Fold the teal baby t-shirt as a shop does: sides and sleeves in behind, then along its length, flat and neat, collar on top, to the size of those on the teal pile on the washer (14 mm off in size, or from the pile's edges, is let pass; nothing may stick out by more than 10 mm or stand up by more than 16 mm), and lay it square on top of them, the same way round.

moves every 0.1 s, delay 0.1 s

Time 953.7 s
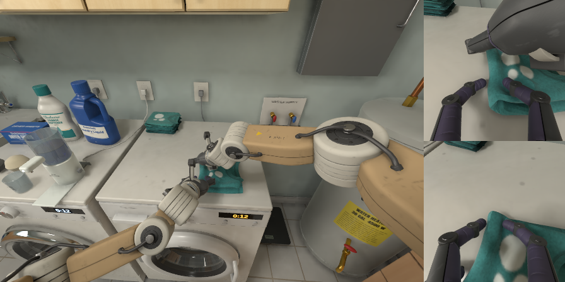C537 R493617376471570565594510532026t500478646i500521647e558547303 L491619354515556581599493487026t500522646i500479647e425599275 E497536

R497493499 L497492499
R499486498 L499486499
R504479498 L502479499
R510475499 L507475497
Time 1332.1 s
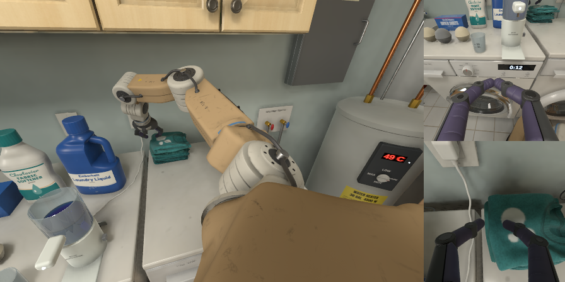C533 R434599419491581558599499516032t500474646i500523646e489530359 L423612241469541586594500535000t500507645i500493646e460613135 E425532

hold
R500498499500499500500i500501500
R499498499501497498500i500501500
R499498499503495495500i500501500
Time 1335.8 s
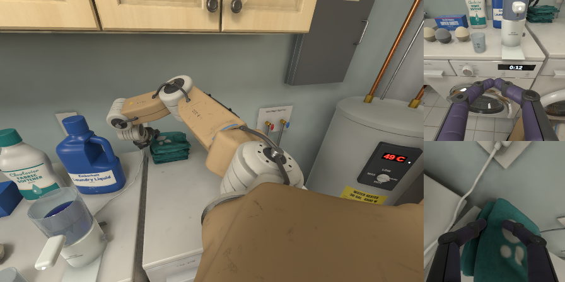C533 R433605420495563577571447547023t500479646i500519646e484536358 L423612241469541586594500535000t500507645i500493646e460613135 E425532

R501499498t500502500i500500501
R501499498501499499500t500505499i500492498e501506501
R501499498t500511496i500485494
R502500499t500515494i500479490
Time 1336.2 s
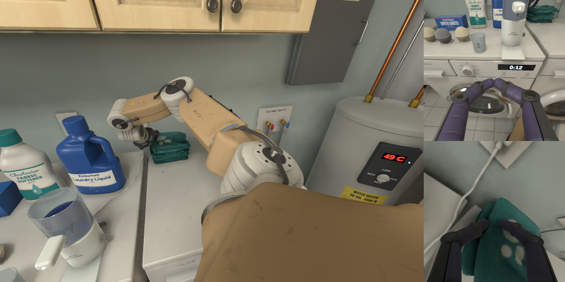C533 R433606419495563578570446547008t500486644i500511644e484538358 L423612241469541586594500535000t500507645i500493646e460613135 E425532

R502499499500499500500i500484493
R502499498500498500500t500508497
R502499498501498500500i500489496
hold
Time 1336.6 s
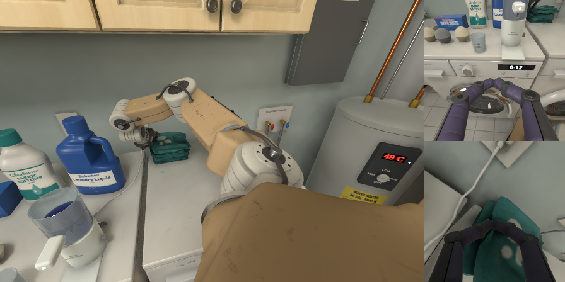C533 R434606419494563578569446549000t500491643i500505642e485538359 L423612241469541586594500535000t500507645i500493646e460613135 E425532

R501499498501498500500t500509497i500488495
R501499498
R502499498t500510496i500487494
R501499498498501501500t500511496
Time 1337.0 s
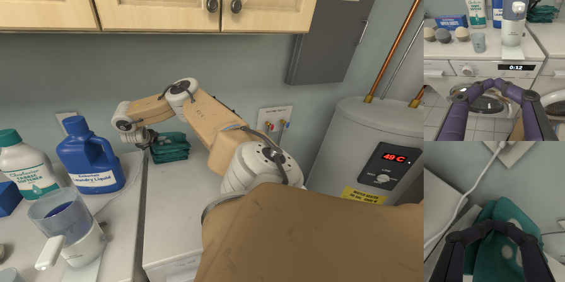C533 R434607419493562578568445549000t500491644i500505643e487538360 L423612241469541586594500535000t500507645i500493646e460613135 E425532

R501499498497502502500
R500498499496503503500i500486493
Rt500511495i500485493
R500498499499501501500
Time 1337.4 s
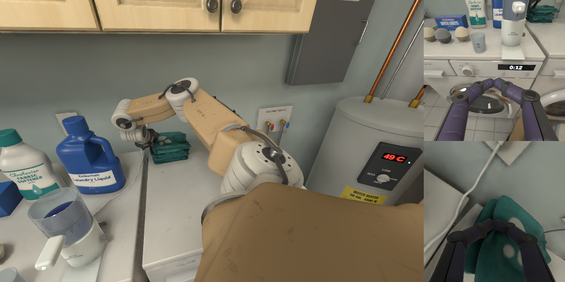C533 R434607419493565576571450549000t500492644i500505643e487538360 L423612241469541586594500535000t500507645i500493646e460613135 E425532

hold
Rt500511495
Ri500485492
Ri500484492
Rt500512494
hold
Li500504499
R501498498
R501497498
R500496499
R500496499
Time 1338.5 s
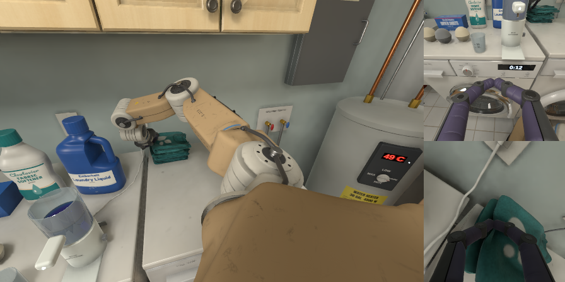C533 R434607419493565576571450549000t500492644i500504644e487538360 L423612241469541586594500535000t500507645i500493646e460613135 E425532

R499495499
R499495498
R499496498
R499497499t500511495
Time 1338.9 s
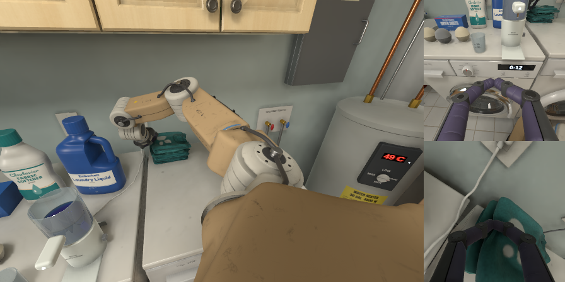C533 R433606419493565576571450549000t500493644i500503643e486537359 L423612241469541586594500535000t500507645i500493646e460613135 E425532

R499497499
R499496499
R498496499t500502502i500501503
Rt500502501
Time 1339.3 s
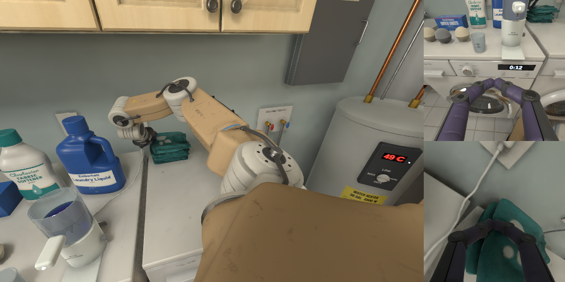C533 R432605419493565576571450549000t500492646i500504645e485537359 L423612241469541586594500535000t500507645i500493646e460613135 E425532

Rt500504501i500499502
Rt500507499i500495500
R500496498t500493499i500508499
R498491498499501501500t500485499i500515499
R496488498498503502500t500486499
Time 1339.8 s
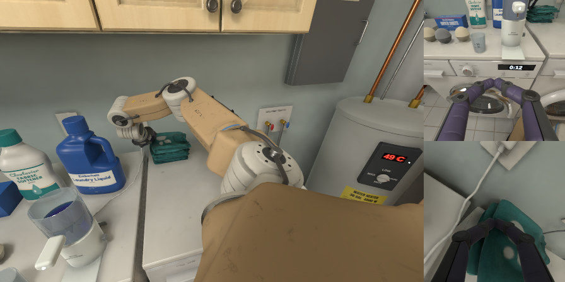C533 R432605419493565576571450549000t500492647i500507648e485537358 L423612241469541586594500535000t500507645i500493646e460613135 E425532

R497490498497505504500
R499494498497506505500
R501496499497506505500
R502496499496507505500
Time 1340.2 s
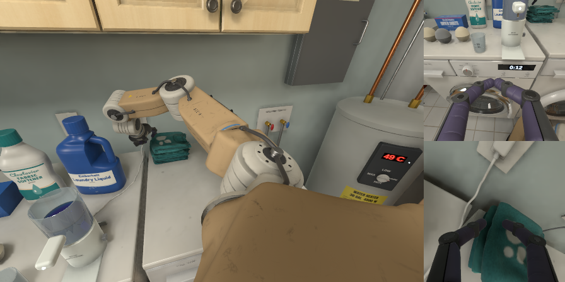C533 R430602419494568574576455547026t500478646i500521647e483536358 L423612241469541586594500535000t500507645i500493646e460613135 E425532

R502496498496507505500
R502497498496507505500
R502497499497507505500
R503497499497506505500
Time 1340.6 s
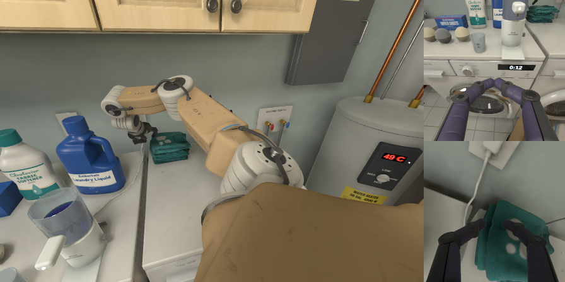C533 R431601419497572570584465540026t500478646i500521647e482536357 L423612241469541586594500535000t500507645i500493646e460613135 E425532

R503497499496506505500
R504497500496507505500
R504497499496507505500
R505498499497506505500
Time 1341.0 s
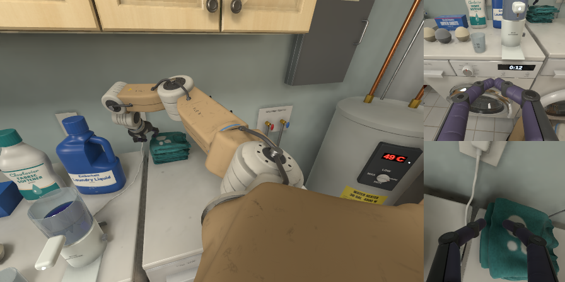C533 R432601419498575566590473534026t500478646i500521647e482535357 L423612241469541586594500535000t500507645i500493646e460613135 E425532

R504500499498503504500
R503502499498501504500
R502502499498500504500
R502502499499500504500
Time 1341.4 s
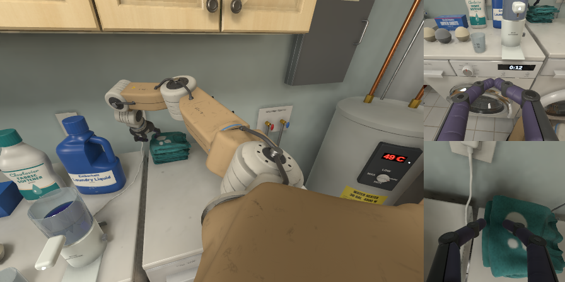C533 R433602419496577563593480531026t500478646i500521647e485536358 L423612241469541586594500535000t500507645i500493646e460613135 E425532

R502503499499500504500
R502503499498500504500
R502503499498500504500 Li500503498
R503503499499500503500
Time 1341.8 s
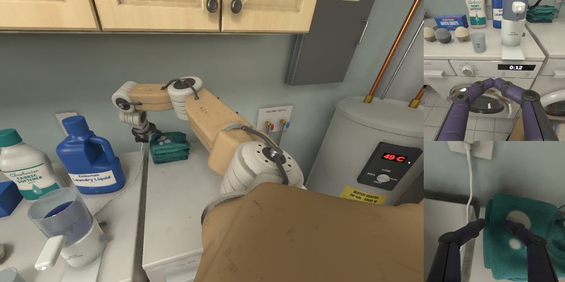C533 R433604419492578562594485531026t500478646i500521647e488537360 L423612241469541586594500535000t500507645i500493646e460613135 E425532

R503503499499500503500
R502502499498499504500 Li500503499
R502502499498500504500
R502502499499500504500
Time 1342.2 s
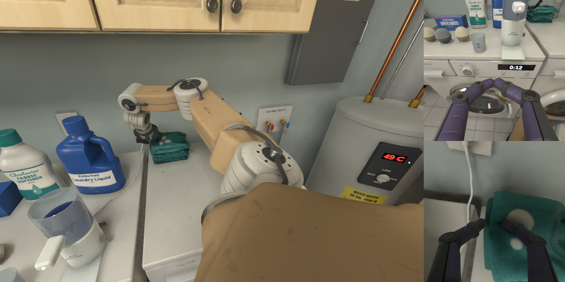C533 R433606419488579560595490531026t500478646i500521647e491538362 L423612241469541586594500535000t500507645i500493646e460613135 E425532

hold
R501499498
hold
hold
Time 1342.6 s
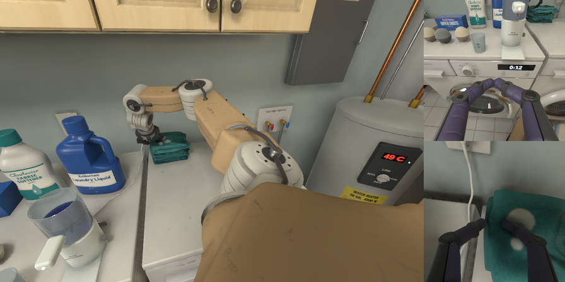C533 R433607419485579559595494531026t500478646i500521647e494538363 L423612241469541586594500535000t500507645i500493646e460613135 E425532

Li500504499
R501499499
R501500499
R501501499499500500500
Ri500501500
R501501499
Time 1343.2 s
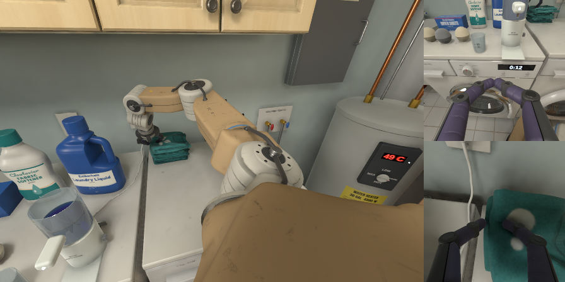C533 R433607419486580559595494531027t500478646i500521647e493539363 L423612241469541586594500535000t500507645i500493647e460613135 E425532

R501498499i500501500
hold
hold
hold
hold
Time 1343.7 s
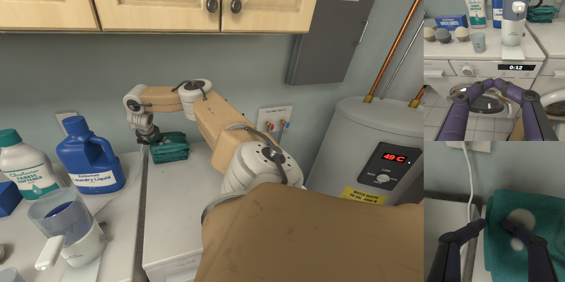C533 R433607419486580559595494531027t500478646i500522646e493538363 L423612241469541586594500535000t500507645i500493647e460613135 E425532

hold
R501499498501500499500
R500499498501500498500
R500500498501500498500
R501500499501500498500
R501500499501500498500
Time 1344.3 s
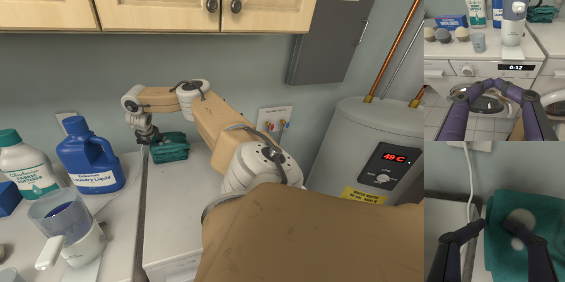C533 R433608419488579560595491531027t500478646i500522646e491538362 L423612241469541586594500535000t500507645i500493647e460613135 E425532

R501500498501499498500t500501499
R501499498501499498500t500505499i500495499
R501499499t500502500i500497500
R501499499t500504499i500493498
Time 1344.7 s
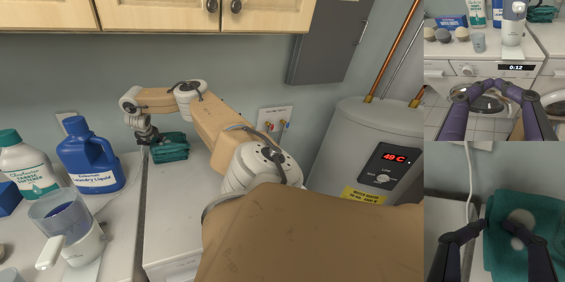C533 R433608419489579561594488532024t500480646i500521646e490538362 L423612241469541586594500535000t500507645i500493647e460613136 E425532

R501499499501499500500t500500501i500498501
R501499499501499499500t500504499i500495499
R502498499500499499500t500510496i500486495
R501499499500499499500t500516493i500477490
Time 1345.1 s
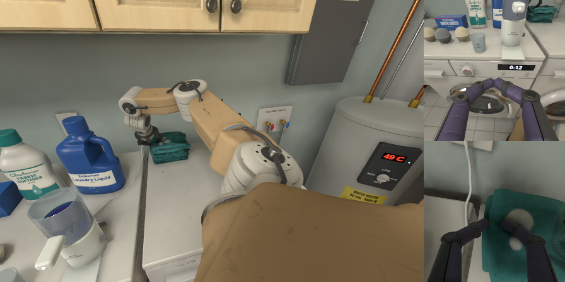C533 R434608419490578561593486533016t500484645i500517645e490539361 L422612241469541586594500535000t500507645i500493647e460613136 E425532

R502498499501498499500t500513495
Ri500488495
R502498499501499499500t500507498i500489496
R501499499501499499500i500490496
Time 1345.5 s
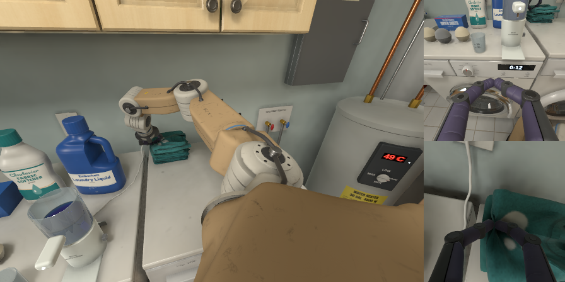C533 R434608419490578562593485534000t500491643i500508642e491538362 L423612241469541586594500535000t500507645i500493647e460613135 E425532

R501499499501498499500t500508497i500487495
R502498499501498499500t500511496i500484493
R502498499501498498500t500511495i500483492
R502499499501498498500t500512495i500482492
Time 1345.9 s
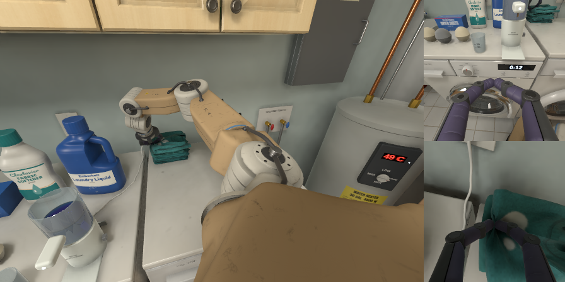C533 R434608419490578562591482537000t500492644i500508643e491538362 L423612241469541586594500535000t500507645i500493647e460613135 E425532

R502499499501498498500
R502498499501498498500
R502498499501497498500t500513494i500481491
R502499499502497497500
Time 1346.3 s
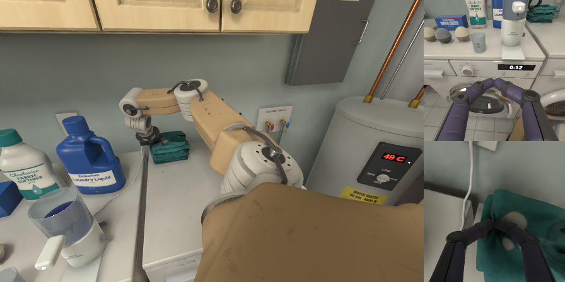C533 R435608419490577563590480539000t500492644i500508644e491538362 L423612241469541586594500535000t500507645i500493647e460613136 E425532

R502499499502497497500t500514494
R502499499502497497500
R502499499502496497500
Rt500514493i500480490
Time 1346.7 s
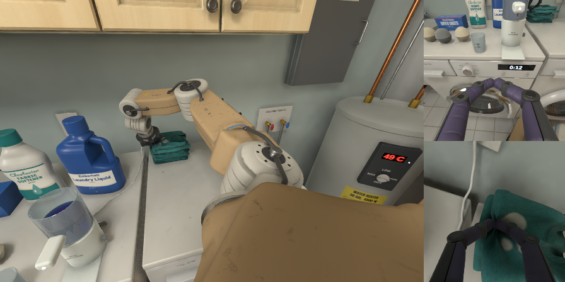C533 R435608419491576565587474543000t500492645i500508644e492538362 L423612241469541586594500535000t500507645i500493647e460613136 E425532

hold
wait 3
R501498500
R501497500500501500500
hold
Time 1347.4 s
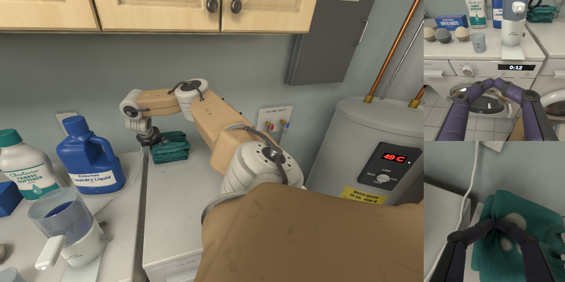C533 R435608419490576565586473544000t500492645i500508644e492538362 L423612241469541586594500535000t500507645i500493647e460613136 E425532

R500496499
R499496499
R499496498
R499496498
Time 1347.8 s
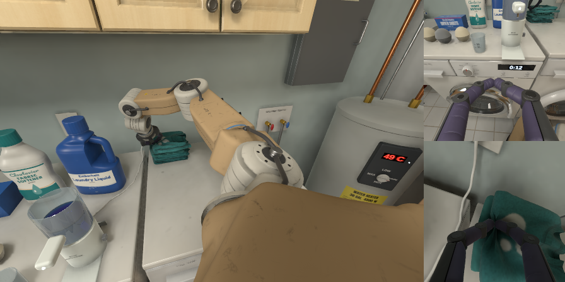C533 R435607419491576565586473543000t500492645i500508644e491538362 L423612241469541586594500535000t500507645i500493647e460613135 E425532

hold
R499496499
R498496499
R497496499
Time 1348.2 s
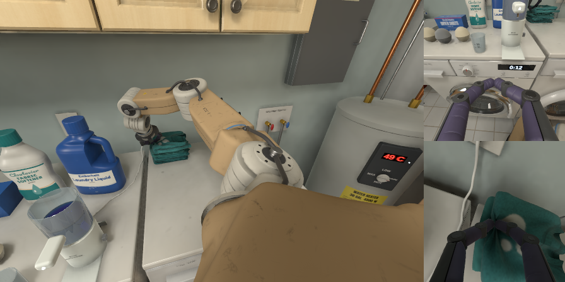C533 R434607419491576565586473543000t500492645i500508644e490538361 L423612241469541586594500535000t500507645i500493647e460613135 E425532

R497497499
R497497499
R497497499
R496497499
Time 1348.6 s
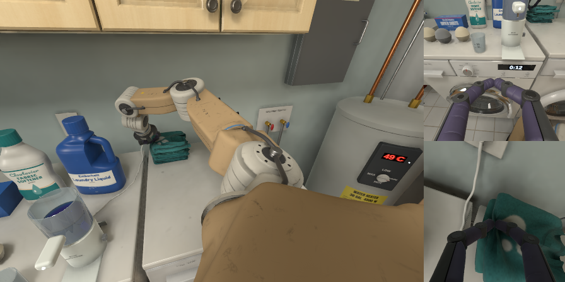C533 R433606420491576565586473543000t500492645i500508644e488538360 L423612241469541586594500535000t500507645i500493647e460613135 E425532

R496498499
hold
R500498498
hold
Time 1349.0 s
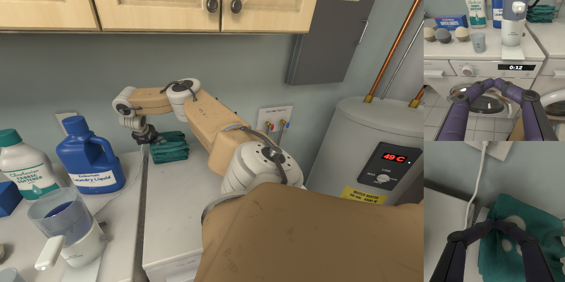C533 R431606420491576565586473543000t500492645i500508644e487538360 L423612241469541586594500535000t500507645i500493647e460613135 E425532

hold
hold
hold
hold
hold
hold
hold
hold
hold
hold
hold
hold
hold
hold
hold
hold
hold
Li500503498
hold
hold
Li500503499
hold
hold
hold
hold
hold
hold
hold
hold
hold
hold
hold
hold
hold
hold
Li500504498
hold
hold
Li500504499
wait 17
Li500503498
hold
hold
hold
hold
hold
hold
hold
hold
hold
R500497499
R498497499500499500500
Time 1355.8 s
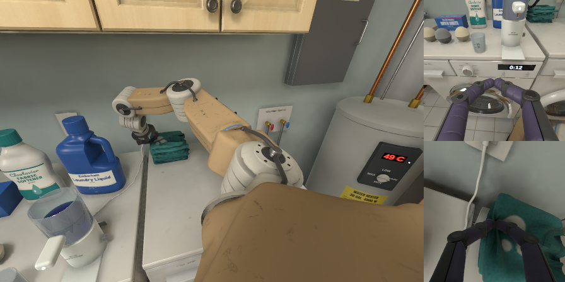C533 R431606420491576565586473543000t500492645i500508644e487538359 L423612241469541586594500535000t500507645i500493646e460613135 E425532

hold
R499499499
hold
R500500499
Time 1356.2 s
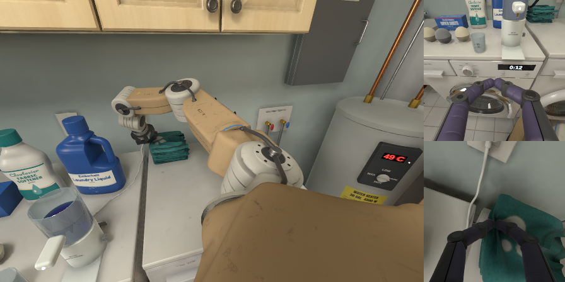C533 R430606420491576565586473544000t500492645i500508644e486538359 L423612241469541586594500535000t500507645i500493646e460613135 E425532

hold
R501500498
R501500498
R501501499
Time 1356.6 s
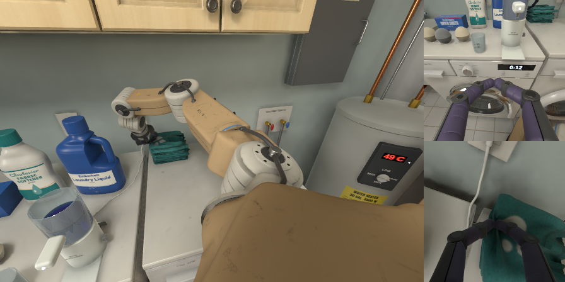C533 R430607420491576565586473544000t500492645i500508644e486538359 L423612241469541586594500535000t500507645i500493646e460613135 E425532

R501500499499501502500t500508496i500487494
R500498498499502503500t500497500i500501500
R500497498498502504500t500489501i500510502
R500497498498502504500t500487501i500513502
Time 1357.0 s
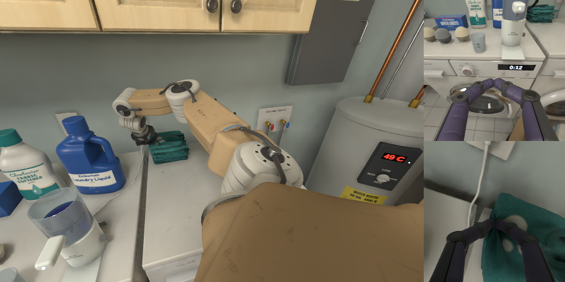C533 R430607420490576564587476543002t500490645i500509645e486538359 L423612241469541586594500535000t500507645i500493646e460613135 E425532

R500497499498502503500t500491501
R500497499498502503500i500505501
R500497498498502504500
R500497498498502504500 Li500504499
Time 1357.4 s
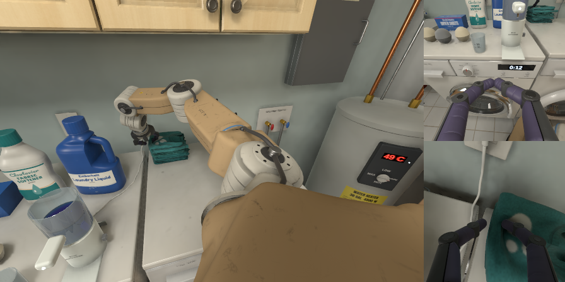C533 R429607420488578562589481541024t500479646i500520647e487538360 L423612241469541586594500535000t500507645i500493646e460613135 E425532

R500497499498502503500
R500497499498502503500
R500497498498502504500t500501500
R500496498498502504500t500499500
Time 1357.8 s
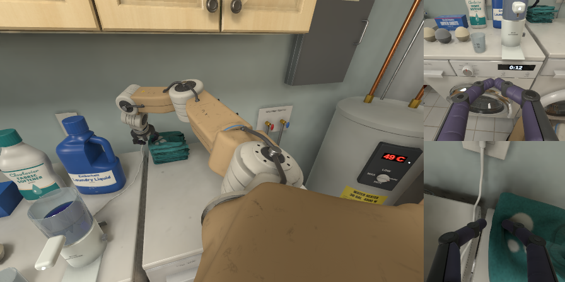C533 R429607420485579560592488538025t500479646i500520647e489538361 L423612241469541586594500535000t500507645i500493646e460613135 E425532

R501494499499501503500t500499500
R502492499i500501500
R503491499500500501500
R504492499499500502500t500499500i500502500
